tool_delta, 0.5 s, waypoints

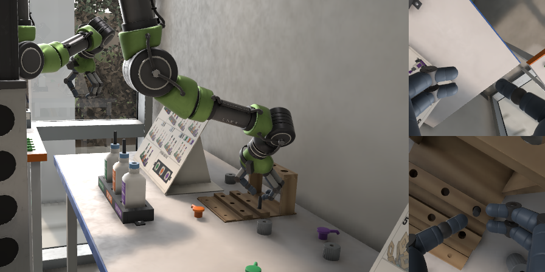R 172 411 1224, 20 93 30, 85 -1 -53, 22, tips 0 -20 130, 12 19 131, -12 19 130. L -405 221 1617, 0 100 0, -90 0 43, 45, tips 0 32 130, 12 -31 131, -12 -31 131. Base. Camera 464, 1 20 98, 100 -5 0

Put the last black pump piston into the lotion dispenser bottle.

R494499519500500500501t500500500i500501500m500500500 L500500500500500500499t500500500i500500499m500500499 B500500500
